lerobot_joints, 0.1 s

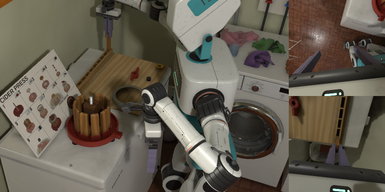R joints 99 68 -94 39 -91 95 -96, 436 -683 138, 0 0 -100, 92 -39 0, 11. L joints 153 82 -117 131 -60 111 -128, 270 340 259, 0 0 -100, 0 -100 0, 128. Torso joints 378. Base. Camera 377 1271 1243, -6 -78 -62, -100 5 5
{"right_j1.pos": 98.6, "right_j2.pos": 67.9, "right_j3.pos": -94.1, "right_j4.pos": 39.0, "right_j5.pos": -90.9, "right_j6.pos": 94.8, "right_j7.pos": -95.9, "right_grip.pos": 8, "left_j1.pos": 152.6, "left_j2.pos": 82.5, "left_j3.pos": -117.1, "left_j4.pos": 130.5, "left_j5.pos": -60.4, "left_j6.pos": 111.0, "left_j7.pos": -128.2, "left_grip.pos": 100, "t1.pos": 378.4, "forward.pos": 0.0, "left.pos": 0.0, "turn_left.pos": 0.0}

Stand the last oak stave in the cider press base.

{"right_j1.pos": 100.1, "right_j2.pos": 67.5, "right_j3.pos": -94.0, "right_j4.pos": 38.6, "right_j5.pos": -91.7, "right_j6.pos": 96.3, "right_j7.pos": -96.1, "right_grip.pos": 0, "left_j1.pos": 152.6, "left_j2.pos": 82.6, "left_j3.pos": -117.1, "left_j4.pos": 130.5, "left_j5.pos": -60.5, "left_j6.pos": 111.1, "left_j7.pos": -128.2, "left_grip.pos": 100, "t1.pos": 378.5, "forward.pos": 0.0, "left.pos": 0.0, "turn_left.pos": 0.0}
